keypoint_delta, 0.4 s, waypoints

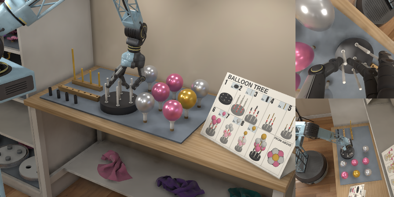R -81 767 1767, -10 100 0, -99 -10 4, 8, tips 0 -17 176, 30 106 171, 0 15 177, -30 95 175. Camera 910, 0 43 90, 100 0 0

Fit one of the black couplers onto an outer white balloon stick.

R500500499531503501468496503t500483500i500516488m500516500r500524486
